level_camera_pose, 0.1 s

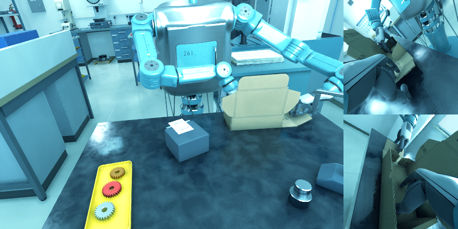R 274 460 769, 0 100 1, 82 0 -57, 37, tips 14 10 124, 15 81 125, 7 44 73. L 507 471 753, -14 99 0, 99 14 -1, 25, tips 17 -19 106, 16 -75 108, 6 -44 74. Base. Camera 477, -4 48 88, 100 8 0
R568615442500600501582500443037t500500500i500500500m500500500 L627618438486599500599514499025t500500500i500500500m500500500 B500500500

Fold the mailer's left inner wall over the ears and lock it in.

R568618442500600500582501442036t501501500i500501500 L624619438486599500599514500025
